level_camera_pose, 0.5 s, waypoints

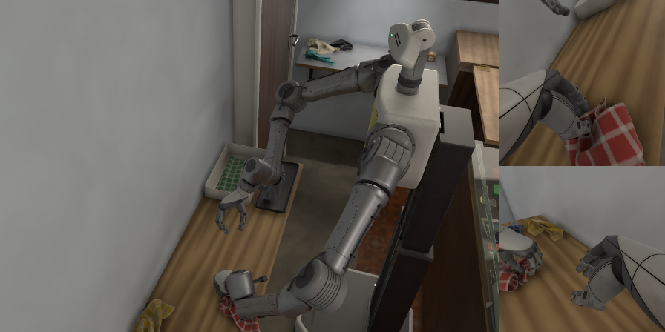R -46 1235 1065, 9 88 -46, -98 0 -19, 36, tips 14 25 134, 25 77 136, 7 77 136, -12 77 131. L -54 1354 868, 1 100 -2, 52 -2 -85, 16, tips 16 -32 134, 25 -65 135, 7 -65 135, -12 -64 132. Base. Camera 1371, 1 66 75, 100 -1 0
R488809516509588454402500481036t500500500i500500500m500500500r500500500 L486838467501600498552498415016t500500500i500500500m500500500r500500500 B500500500

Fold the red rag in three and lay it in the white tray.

L487839466502600497552496415000t502493500i500511500m500510500r500512500
